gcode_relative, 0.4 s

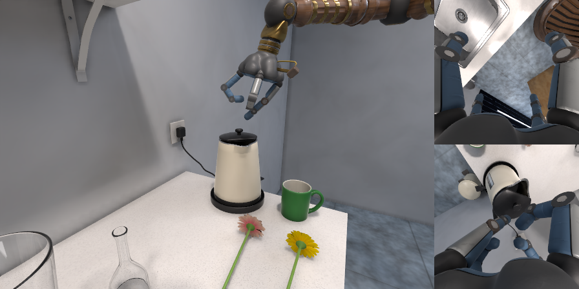R 731 -237 285, 25 12 -96, 90 33 27, 15, tips 0 0 179, 34 0 132, 0 34 132, -34 0 132. L 419 618 394, 0 0 -100, 0 -100 0, 195, tips 0 110 179, 110 0 179, 0 -110 179, -110 0 179. Camera 470 365 392, 50 -81 -30, -85 -52 -2

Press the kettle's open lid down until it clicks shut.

T1 G91 G1 X-14.9 Y20.2 Z-39.1 A-3.7 B7.5 C-0.3 S14.7
T2 G91 G1 X1.9 Y0.7 Z-0.8
